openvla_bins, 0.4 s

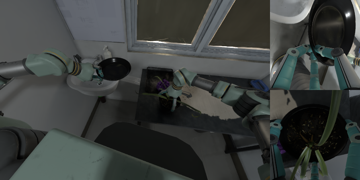R 251 73 706, -1 62 78, -86 40 -32, 142, tips 0 -83 145, 68 37 147, -71 40 146. L -197 -77 561, 37 9 92, 46 -88 -10, 0, tips 0 7 145, 7 -5 146, -5 -6 145. Base. Head 17 52. Camera 708, 0 -62 -79

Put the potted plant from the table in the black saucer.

128 116 114 128 128 128 234 128 128 128 128 129 128 127 129 128 128 128 128 128 128 128 8 128 128 128 128 128 128 128 128 128 128 128 128 128 128
